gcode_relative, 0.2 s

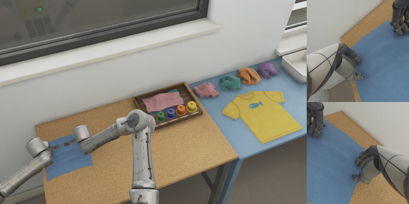R 700 -87 19, -14 0 -99, 99 1 -14, 35, tips 14 25 134, 25 77 135, 7 76 135, -11 77 132. L 699 96 19, -14 0 -99, -99 -1 14, 35, tips 14 -25 134, 25 -77 135, 6 -76 135, -12 -76 132. Base. Camera -284 -140 1338, 64 -24 -73, -37 -93 -2

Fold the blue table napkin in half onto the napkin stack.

T1 G91 G1 X-4.4 Y-0.1 Z0.4 A0.0 B0.0 C0.0 S34.3
T2 G91 G1 X-3.9 Y0.0 Z-0.6 A0.0 B0.0 C0.0 S34.8
